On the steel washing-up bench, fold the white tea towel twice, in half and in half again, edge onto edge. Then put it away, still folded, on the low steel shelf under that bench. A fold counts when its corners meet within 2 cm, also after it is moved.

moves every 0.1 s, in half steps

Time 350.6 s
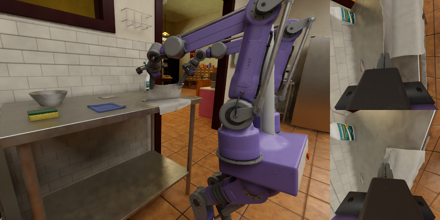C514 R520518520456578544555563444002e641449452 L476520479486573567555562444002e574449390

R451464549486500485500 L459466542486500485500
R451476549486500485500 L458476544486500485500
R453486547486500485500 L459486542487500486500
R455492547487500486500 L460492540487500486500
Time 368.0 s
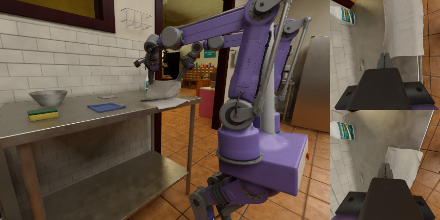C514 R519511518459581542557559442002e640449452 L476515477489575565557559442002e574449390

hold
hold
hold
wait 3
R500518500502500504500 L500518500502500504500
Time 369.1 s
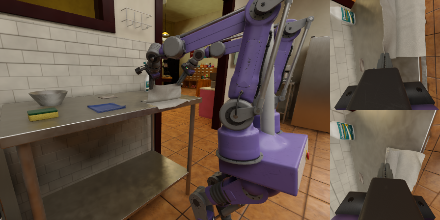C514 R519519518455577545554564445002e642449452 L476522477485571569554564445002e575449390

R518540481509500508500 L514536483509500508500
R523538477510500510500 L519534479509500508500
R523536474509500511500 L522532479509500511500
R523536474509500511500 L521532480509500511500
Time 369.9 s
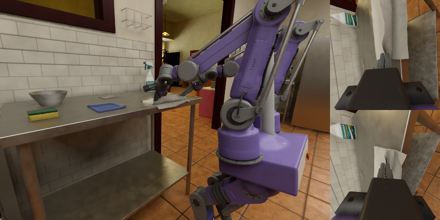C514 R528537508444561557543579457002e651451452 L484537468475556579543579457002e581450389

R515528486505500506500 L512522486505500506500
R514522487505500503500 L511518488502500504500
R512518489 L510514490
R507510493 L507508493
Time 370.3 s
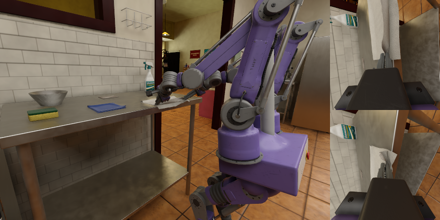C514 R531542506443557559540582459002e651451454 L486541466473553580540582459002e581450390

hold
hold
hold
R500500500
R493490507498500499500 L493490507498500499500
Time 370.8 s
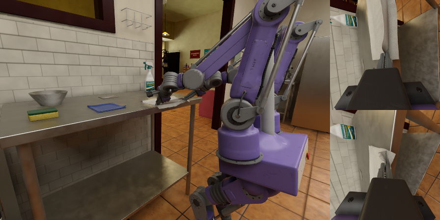C514 R531542505443557559540582459002e651451454 L487542465474554580540582459002e581450390

R482472519493500495500 L482474519495500494500
R472458529491500492500 L473464528491500492500
R469452534490500490500 L471460531490500490500
R465452537488500489500 L469458534489500488500
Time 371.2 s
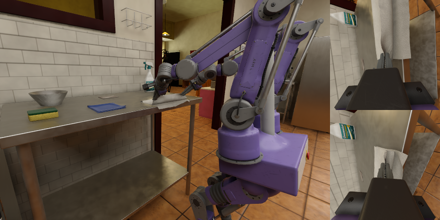C514 R526534511446564554545577454002e650451451 L482535471477560577545576454002e580449389

R464452538487500486500 L466458535489500488500
R463452540487500486500 L465456537487500486500
R460450543486500485500 L464454538486500485500
R458450546484500484500 L460456540484500484500
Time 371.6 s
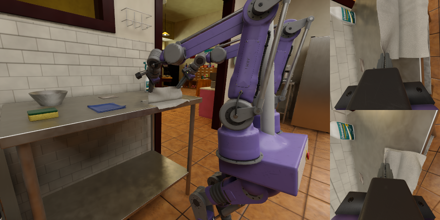C514 R519525518452574548552568448002e640449453 L475526478483568571552568447002e572449391

R455454547484500484500 L458458544483500483500
R454462549484500484500 L456464545483500483500
R455472547484500484500 L459474545484500484500
R456480545486500485500 L460482543486500485500
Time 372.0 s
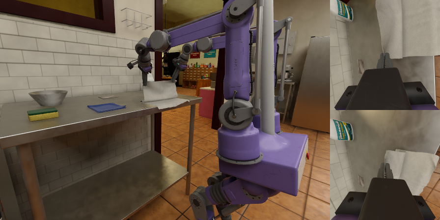C514 R508515530464586537560552439002e623449459 L465517488493580560560551439002e557449399

R456484545486500485500 L462486541487500486500
R458488544486500488500 L460490540487500486500
R460492543486500488500 L460494540486500488500
R475488526 L477488526491500492500
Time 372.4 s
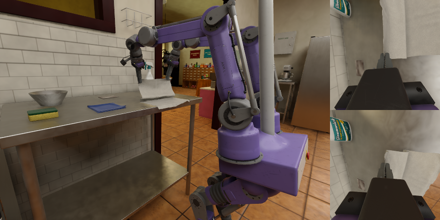C514 R499512539473592527565538434002e605454469 L456515497502586552565538434002e542454409

R504476498500500500500 L503476499500498500500
R528470473507500505500 L525468474505498506500
R538474463509500508500 L535472463509500508500
R536490462510500510500 L534490465510500510500
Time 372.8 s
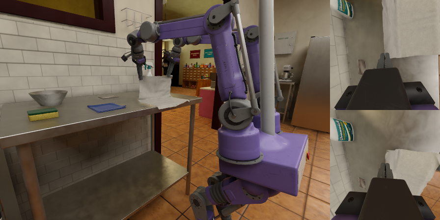C514 R503507536470591530564542435002e611451466 L459509494499584554564542435002e547452405

R533510462510500510500 L534510465510500510500
R536522462510500510500 L535522463510500510500
R536530462509500511500 L535530463512502511500
R533538462511500512500 L531534466513502514500
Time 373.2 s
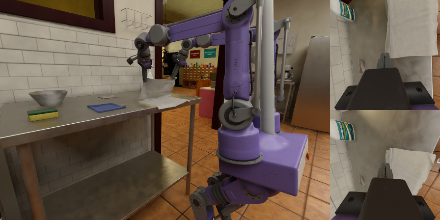C514 R510511528463585537560552439002e626449458 L467513486493579561560552439002e561449397

R531542466514500512500 L530538467511500512500
R531544466514500512500 L530540467511500512500
R533546467513500514500 L529542469513500514500
R531546466514500515500 L528542471514500515500
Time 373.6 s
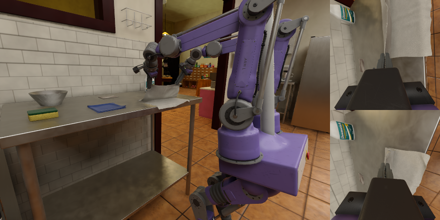C514 R517520520455577545554564445002e639449453 L474522479485572568554563445002e572448391

R530544467514500515500 L528542471516500516500
R529542469513500514500 L527542472515500513500
R527540472512500511500 L524538475512500511500
R523536477510500510500 L521532480508500510500
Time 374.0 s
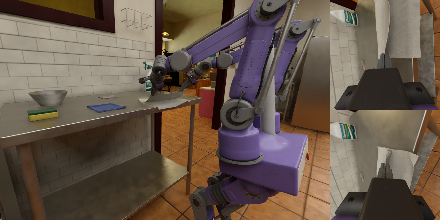C514 R523529514448568552548573452002e648451451 L479530474479563575548574452002e579449389

R518530481509500508500 L517526483507500507500
R515522486505500506500 L512518486505500506500
R508512491 L507510493
R503506495 L504506498502500501500
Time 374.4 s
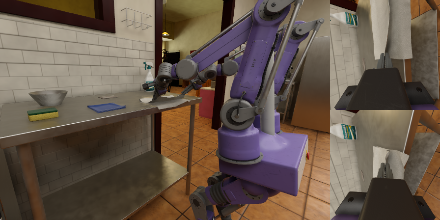C514 R527535510445562556543579456002e651451452 L482535470475558578543578456002e581450389

L500502500
R500500500502500501500
hold
hold
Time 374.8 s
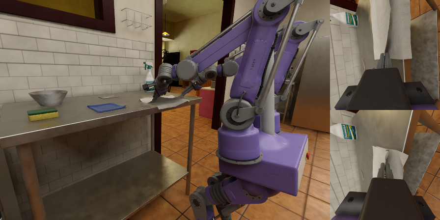C514 R527535510445561556543579456002e651451452 L482536470476557578543579456002e581450389

hold
R500494500498500499500 L501494498
R501486498498500496500 L504486498497500498500
R503484499498500496500 L504482498
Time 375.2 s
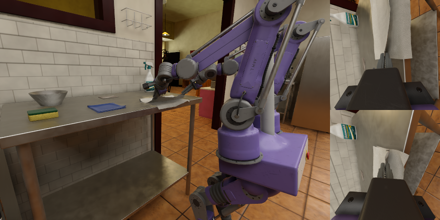C514 R527533510445563555544578455002e652452451 L483534470476558578544578455002e582450388

R501486498497500498500 L501484498498500496500
R500492500 L501492498
R500496500
L500500500
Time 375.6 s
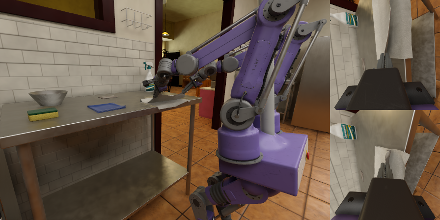C514 R527531510446564554545577454002e653452451 L483532470477560577546576454002e584450388

hold
hold
R505512493503500502500 L506512495502500504500
R512524486505500506500 L512522486505500506500
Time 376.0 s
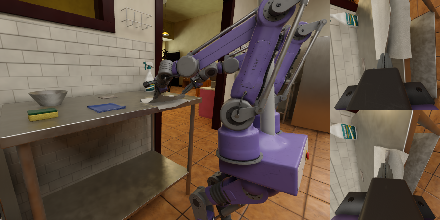C514 R528533509445563556544578455002e654452451 L484534469476558578544578455002e584450388

R513528485505500506500 L513526485505500506500
R512526486507500505500 L514524487505500506500
R508524488505500503500 L508524491504500505500
R508524488504500505500 L507522493505500503500
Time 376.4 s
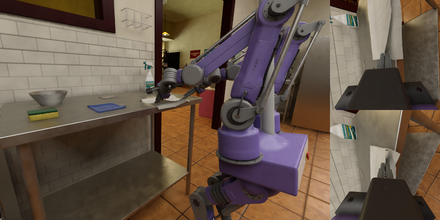C514 R530538506443559558541581458002e654452453 L486538466474555580541581458002e584450389

R507522490 L507520493
R505518493 L506516495
R502512497 L502508497
hold
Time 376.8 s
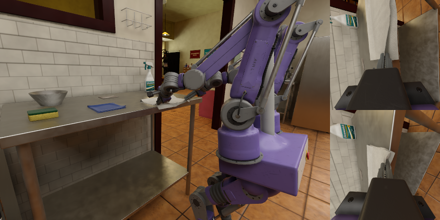C514 R531542504442557558540582459002e651451454 L487542465474553580541582459002e582450390

hold
L500500500
R500498500500500500516 L500500500500500500516
R498494503 L499494502
R497490505 L497488505
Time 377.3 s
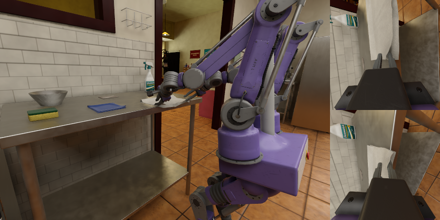C514 R531541505442557558540582459018e652451454 L487541465474553580541582459018e582450390

R499492502 L499494502
R502496497 L502498497
R508498491 L511500488
R515500486500500500504 L521500480500500500503
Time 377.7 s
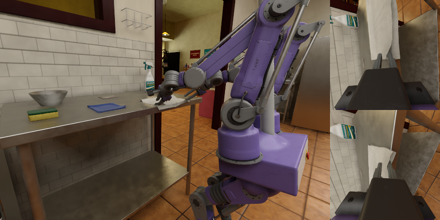C514 R532540504442558558540582459018e654452454 L488540464474553580541582459018e584450389

R518500481 L526498477
R520498478500500500508 L527496472500500500506
R524498475 L529494469
R527500475 L531492470
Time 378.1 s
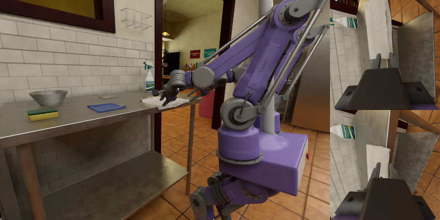C514 R537540499443558558540582459026e661455455 L495539458473553580541582459024e595453388

R517500483 L521494480
hold
hold
hold
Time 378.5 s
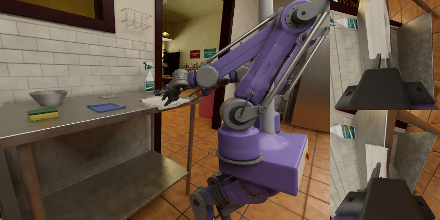C514 R539540497443558558540582459026e665456456 L496539456474553580541582459024e600455388

L513500516497492505500
L526502530492484509500
L532502534492482509500
L528500534493482510500
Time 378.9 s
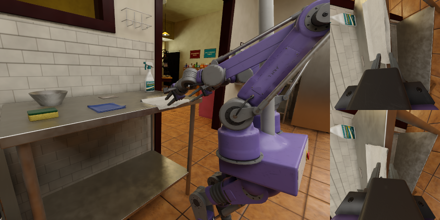C514 R539540497442557558540582459026e664456456 L501539461464556575541582459024e606460372

L524500536494486508500
L522500535495488507500
L518502534495490507500
L514506532498492506500
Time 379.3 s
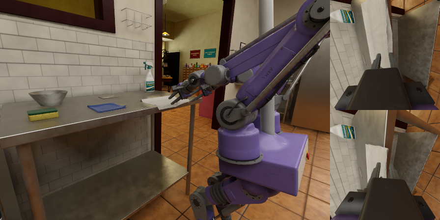C514 R539540497442558558540582459026e665456456 L506539470453556568539582459024e594461354

L509508528498492503500
L507508525499494502500
L503506517499496502500
L502504508
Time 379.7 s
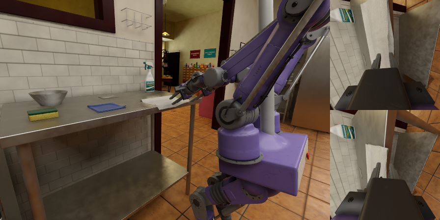C514 R539540497442558558540582459026e665456456 L507541475450556566539583460024e583458354

L501502503
hold
hold
L493506503
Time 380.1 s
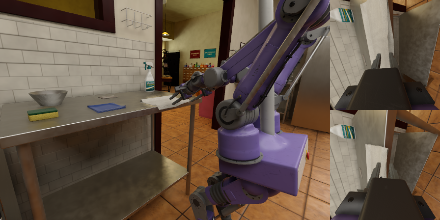C514 R539540497442558558540582459026e664456456 L507541475450556566540583460024e582457354

L487514508
L489516509
L494512508
L495510507
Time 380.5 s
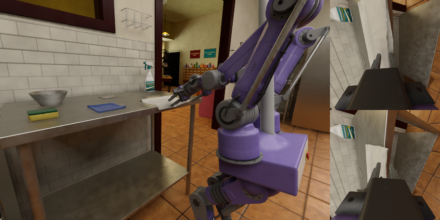C514 R539540497443558558540582459026e665456456 L505544477450556566539583460024e579454361

L493508507
L491502506
L493498507
L494492505
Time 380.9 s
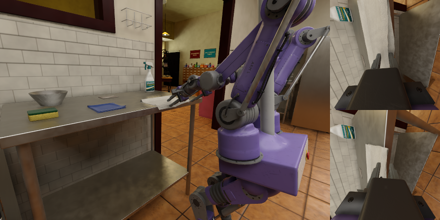C514 R539540497443558558540582459026e665456456 L503544478450556566540583460024e578453365

L497488505
L499490502
hold
hold
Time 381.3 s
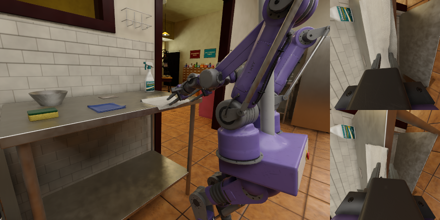C514 R539540497442558558540582459026e664456456 L503543479450556566540583460024e578453364

hold
L499494502
L498488503
L495486504
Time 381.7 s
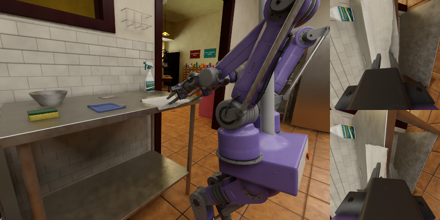C514 R539540497442558558540582459026e664456456 L503541479450556566540583460024e579454363

L494488505500500500487
L498496503
L504506498500500500482
L506508495
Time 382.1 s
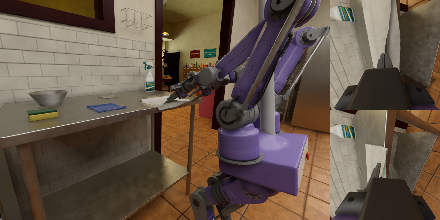C514 R539540497443558558540582459026e664456456 L503541479450556566540583460002e579454363

L503508495
L502504497
L501498498
hold
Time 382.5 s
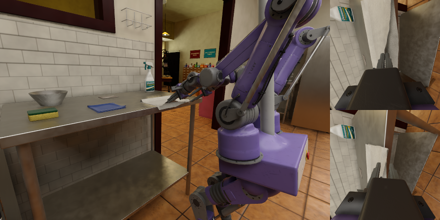C514 R539540497442558558540582459026e664456456 L503541478450556566540583460002e579454362

L501496498
hold
L500500500
hold
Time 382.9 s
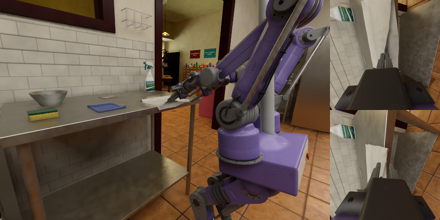C514 R539540497442558558540582459026e664456456 L503541478450556566540583460002e580454361

hold
L503502495
L504504491
L505504489
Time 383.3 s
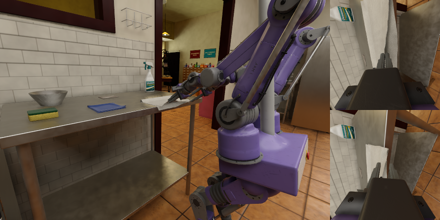C514 R539540497442558558540582459026e664456456 L504541477450556566540583460002e580455361

L504504491
L502504494
hold
hold
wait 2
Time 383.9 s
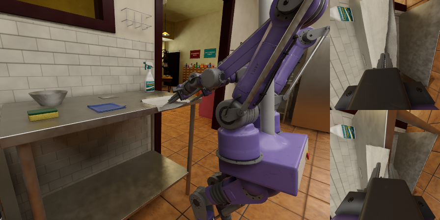C514 R539540497442558558540582459026e664456456 L504542476450556566540583460002e581455360

R507506507503500502508 L498492503500500500516
R511512515505500503518 L494486505500500500518
R515516520504500505500 L492488504
R512518521504500505500 L490496500
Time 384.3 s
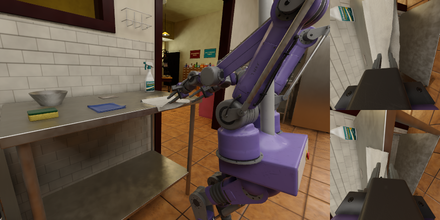C514 R541542500441555560538584461026e664456453 L503540477450556566540583460020e582455360

R505516521 L482500495502504497500
R496512519502500501500 L472502488503510495500
R492508519 L468500483503510495500
R490504515 L470500479505510493500
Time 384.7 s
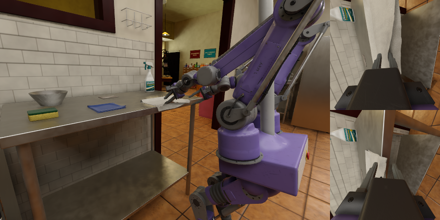C514 R540545504440553560537585462044e658453451 L498540474455556569540582459020e587454367

R489502512 L473500479505510493500
R489500512500500500496 L475498480505510496500
R488500514 L476498478504510498500
R489500512500500500480 L478500480502508497490
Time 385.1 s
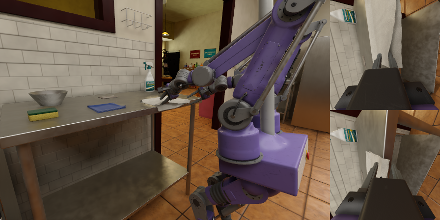C514 R538545507440553560537585462040e653452451 L492540470462555574540582459020e590453377

R492500509 L489504485
R494498505500500500483 L498508492501502498480
R495496504 L506508495500500500500
R496498502500500500495 L505506496
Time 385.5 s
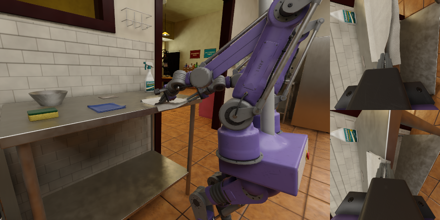C514 R536545509440553560537585462008e651451451 L491541467464555576540582459002e589452381

R499498502
R499496502 L500498500
R499496502 L500496500
R499496502 L500496500
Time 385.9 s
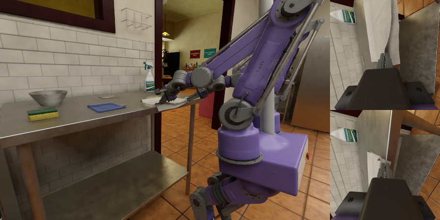C514 R536544509440553560537585462002e651451451 L491541467464555575540582459002e590452380

R500496500 L500496500
L500496500
R500498500
hold
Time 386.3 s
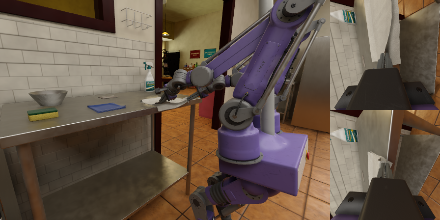C514 R536544509440553560537585462002e652451451 L491540467464555575540582459002e591453380

R500500500
hold
L499498502
R500496500 L495488504
R501490498 L493478507
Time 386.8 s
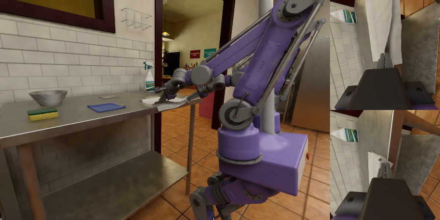C514 R536543509440553560537585462002e652452451 L491539467464555575540582459002e591453380

R502486497 L494474505
R502484497 L496474502
R502486497 L499476497
R502488497 L502482494
